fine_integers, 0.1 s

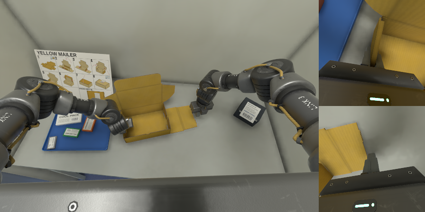R 541 -239 34, 1 -1 -100, 19 -98 1, 0. L 492 181 31, 42 9 -90, 19 -98 -1, 9. Base. Camera 116 -4 827, 53 -2 -85, -3 -100 0
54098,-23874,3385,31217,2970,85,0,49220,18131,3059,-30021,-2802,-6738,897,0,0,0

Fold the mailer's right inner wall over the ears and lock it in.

54114,-23490,1530,31202,2967,90,439,49139,18223,2146,-29949,-2766,-6690,647,-21,0,-2
